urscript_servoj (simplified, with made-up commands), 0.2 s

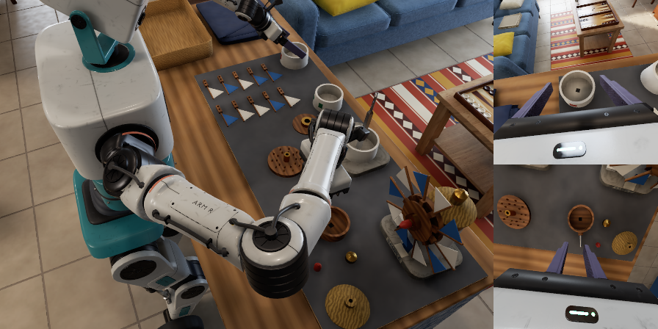R joints 123 61 -123 114 -77 81 47, 410 -301 980, 0 0 -100, 0 -100 0, 38. L joints 98 50 -124 82 57 -29 60, 692 357 906, 71 0 -71, 0 -100 0, 120. Torso joints 379. Base. Camera 78 -693 1770, 23 56 -79, 92 -38 -1
right: servoj([2.1438, 1.0670, -2.1480, 1.9855, -1.3505, 1.4120, 0.8218])
right: rq_move(179)
left: servoj([1.7123, 0.8662, -2.1712, 1.4271, 0.9913, -0.5020, 1.0554])
left: rq_move(16)
set_torso([0.379])
set_base([0.000, 0.000, 0.0000])

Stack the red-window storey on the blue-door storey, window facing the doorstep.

right: servoj([2.1434, 1.0661, -2.1480, 1.9841, -1.3506, 1.4121, 0.8211])
left: servoj([1.6688, 0.8428, -2.1661, 1.3812, 0.9729, -0.4647, 1.0521])
